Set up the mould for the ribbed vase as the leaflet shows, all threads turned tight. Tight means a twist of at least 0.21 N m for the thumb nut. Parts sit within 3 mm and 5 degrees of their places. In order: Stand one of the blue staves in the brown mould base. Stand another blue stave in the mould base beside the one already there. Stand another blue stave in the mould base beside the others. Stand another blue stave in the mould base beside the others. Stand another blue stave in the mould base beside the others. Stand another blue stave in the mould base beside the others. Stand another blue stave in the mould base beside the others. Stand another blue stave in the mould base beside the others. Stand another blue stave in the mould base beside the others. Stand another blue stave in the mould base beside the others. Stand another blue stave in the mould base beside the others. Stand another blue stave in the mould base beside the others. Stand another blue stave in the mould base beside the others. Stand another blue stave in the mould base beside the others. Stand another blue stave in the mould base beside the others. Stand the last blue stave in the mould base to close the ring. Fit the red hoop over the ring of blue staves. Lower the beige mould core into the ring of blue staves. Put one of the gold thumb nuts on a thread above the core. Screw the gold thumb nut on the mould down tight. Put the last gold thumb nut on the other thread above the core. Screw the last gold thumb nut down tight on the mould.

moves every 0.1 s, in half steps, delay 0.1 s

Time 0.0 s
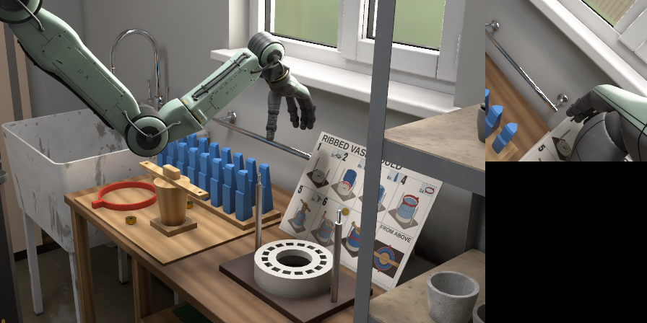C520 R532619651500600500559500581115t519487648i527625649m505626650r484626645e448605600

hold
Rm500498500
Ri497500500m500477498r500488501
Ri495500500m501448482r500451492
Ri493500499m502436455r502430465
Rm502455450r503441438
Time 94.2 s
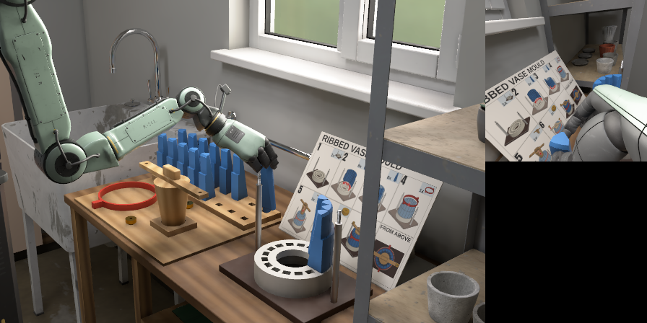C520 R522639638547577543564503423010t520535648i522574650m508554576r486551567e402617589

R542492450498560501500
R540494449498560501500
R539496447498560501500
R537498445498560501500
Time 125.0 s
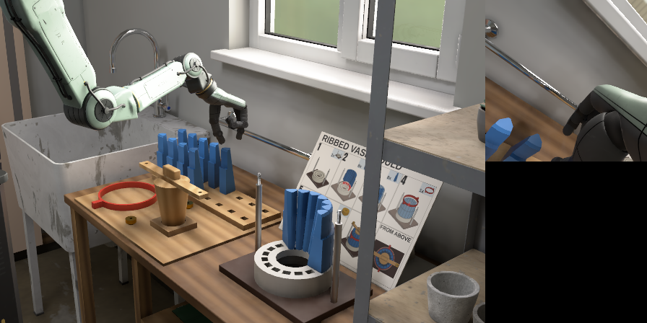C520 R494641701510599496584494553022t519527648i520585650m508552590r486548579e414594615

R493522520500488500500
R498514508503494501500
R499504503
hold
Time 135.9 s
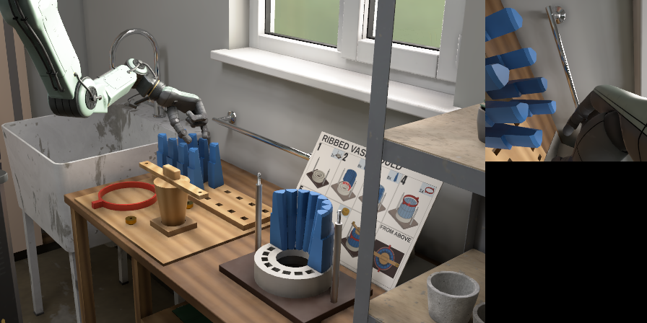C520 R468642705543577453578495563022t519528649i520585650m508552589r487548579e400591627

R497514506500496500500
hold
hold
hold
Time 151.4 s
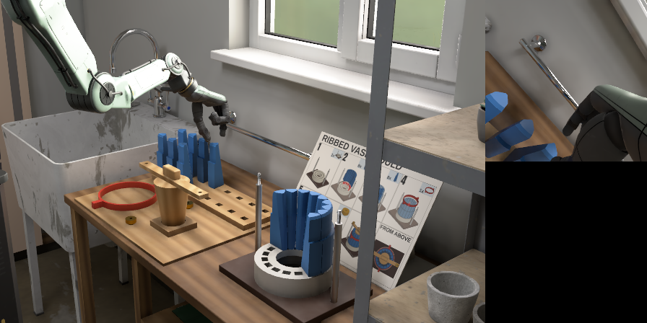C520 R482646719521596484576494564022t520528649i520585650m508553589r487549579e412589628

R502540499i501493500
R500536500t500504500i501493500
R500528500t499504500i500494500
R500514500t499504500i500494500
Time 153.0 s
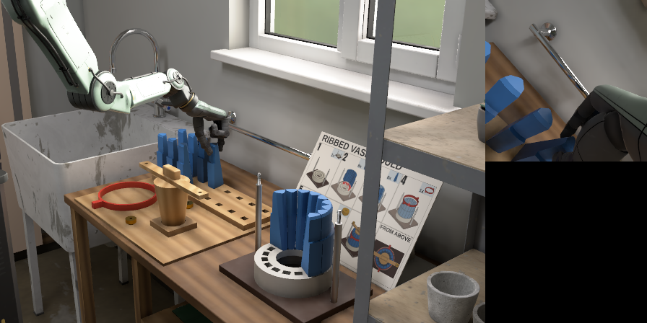C520 R482656719521597484577494564009t519535648i521574650m508553580r487550571e412588629

R502470499m500501498
R503470494500498500500
R503472485500496500500
R505478462500494500500
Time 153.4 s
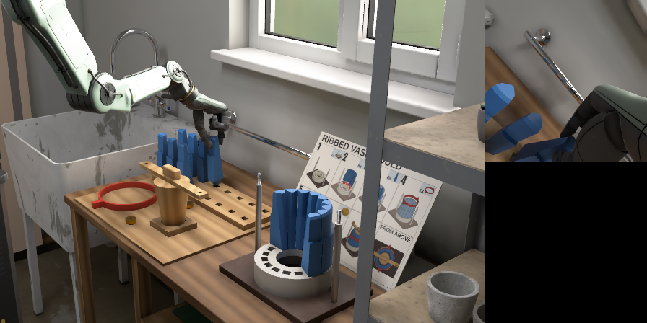C520 R482650718521597484576494565010t520535648i521574650m508553576r487551568e412589627

R510484438500490500500
R513488416500486500500
R517490402500484500500
R519492394500484500500
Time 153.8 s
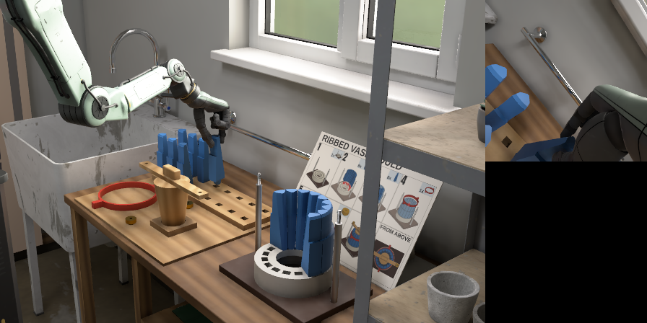C520 R484646706522597486571494570010t520535648i521574650m508554576r487551568e409595615

R518492392497484499500
R518492392497484499500
R519494394500482500500
R519494394500482500500
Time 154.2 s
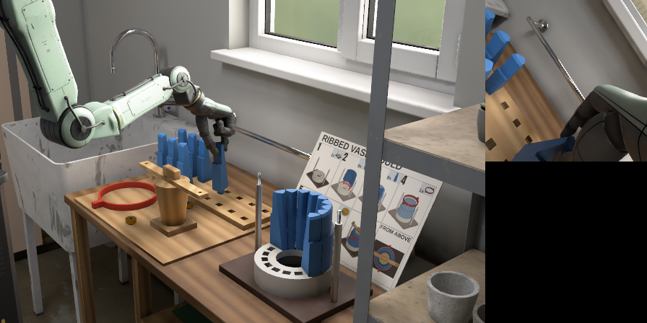C520 R488644682524596489561493579010t520535648i521574650m508554576r487551568e403601597

R519492391499484498500
R519492391497484499500
R518494392498482501500
R519494394500482500500
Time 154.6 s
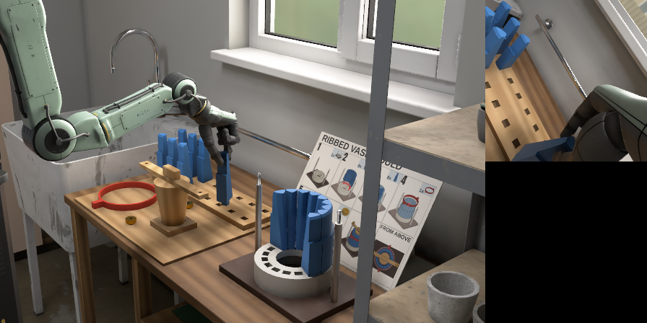C520 R492643658526596493550493586010t520535648i521574650m508554576r487551568e396603585

R520496393497484499500
R522496392497484499500
R523494394498482501500
R526494394498482501500
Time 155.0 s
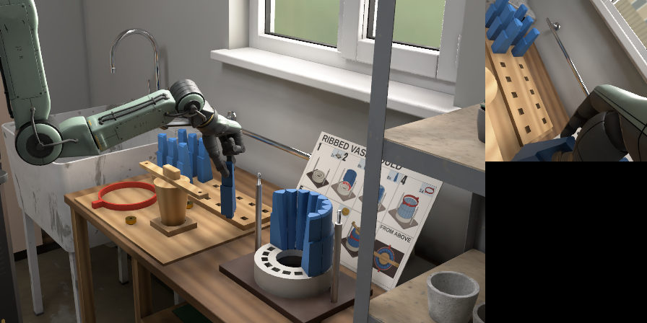C520 R496641634528596497538492592010t520535648i521574650m508554576r487551568e392604581

R530496394498484501500
R533496395498484501500
R539498396497484502500
R545498399497486502500
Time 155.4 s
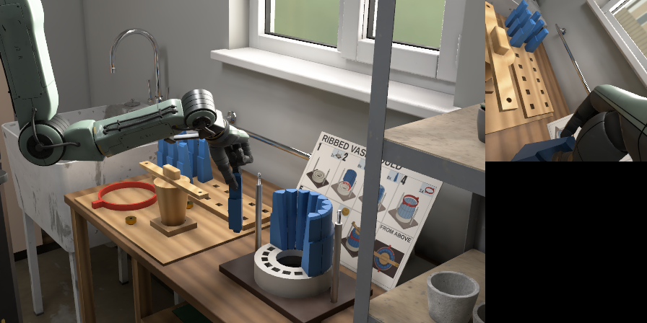C520 R502640611528596502525491596010t520535648i521574650m508554576r487551568e398603580

R554498403497486502500
R562498408497486502500
R567498412497486502500
R570498417497488499500
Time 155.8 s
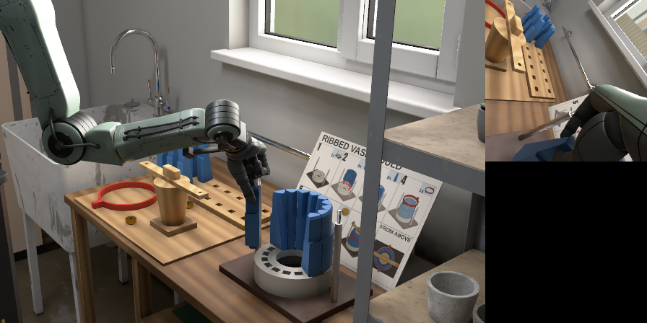C520 R513640590527596504514492599010t520535648i521574650m508554576r487551568e415600574

R569498424497490499500
R560498437498490501500
R552498451498492501500
R539498463497496499500
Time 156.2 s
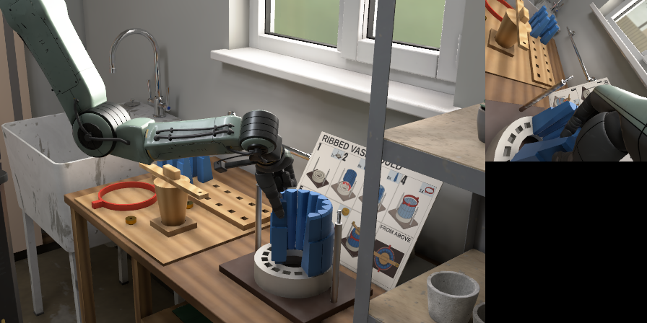C520 R527640573527596506504492600010t520535648i521574650m508554576r487551568e434592565

R525498476497496499500
R516498484
R510498489
R506498494
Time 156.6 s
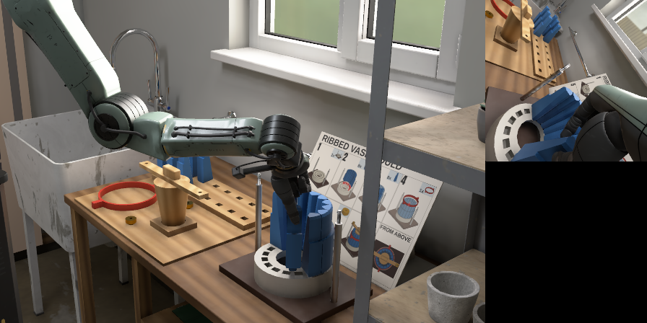C520 R534640566526596506501493600010t520535648i521574650m508554576r487551568e442586561

hold
hold
hold
R503500505499494498500
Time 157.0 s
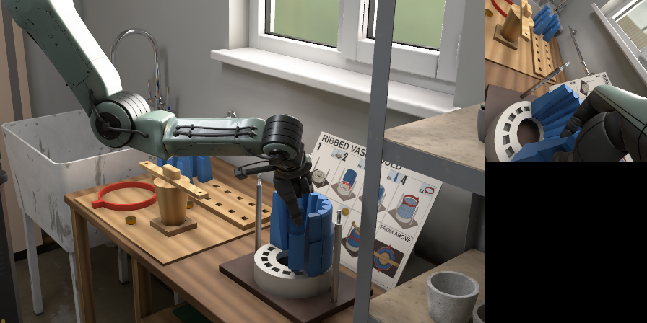C520 R534640566526596506501494600010t520535648i521574650m508554576r487551568e443586560

R509502507499490498500
R510502506499490498500
R510504506500490500500
R505506504
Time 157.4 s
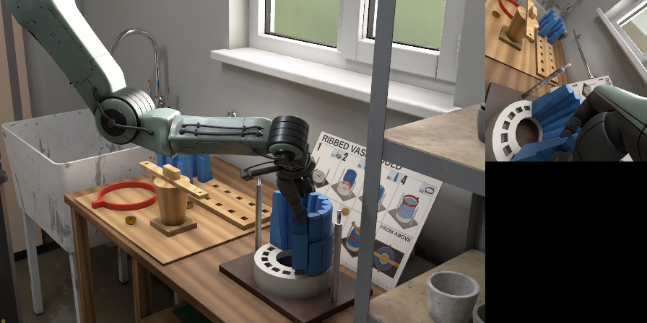C520 R536641567527596507494494600010t520535648i521574650m508554576r487551568e446584560

R503506501
R498508501
R498508501
R497510499
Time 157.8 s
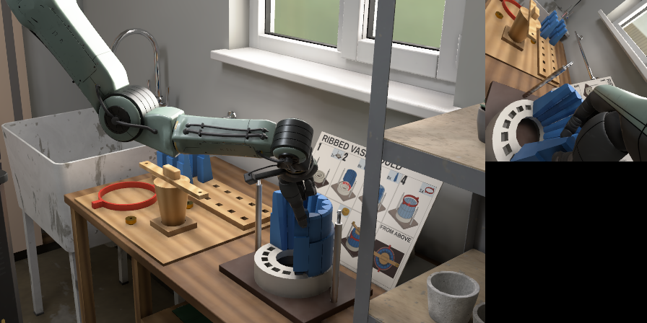C520 R537642567527596508493494600010t520535648i521574650m508554576r487551568e447582560

R500508500
R500504500
hold
hold
R500506500498500501500
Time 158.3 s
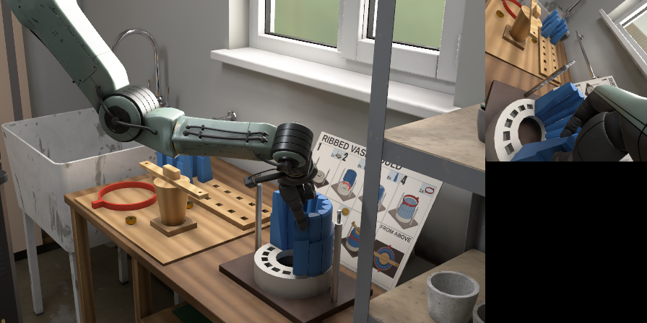C520 R537644567527596508493494600010t520535648i521574650m508554576r487551568e448582560

R502516499t502515496i502485495r500501500
R502512499t501505499i501495499
R499504498t500499500i500501500r500499500
Rr500499500
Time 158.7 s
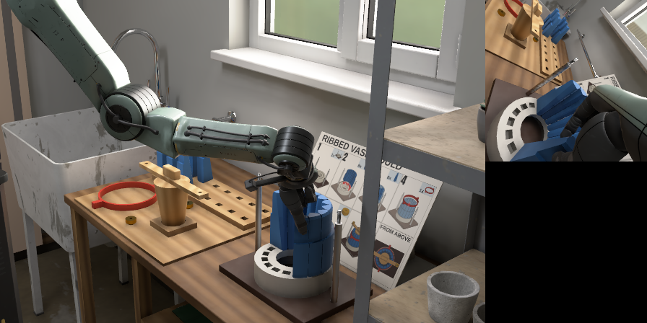C520 R537646567526596507493495600010t520534648i521574650m508554576r487551568e448582560

R498500501t500499500
R500488500t500499500i500500499
R500474500t500497500i499502500
R500466500t500493500i499509500m500500502r500499503
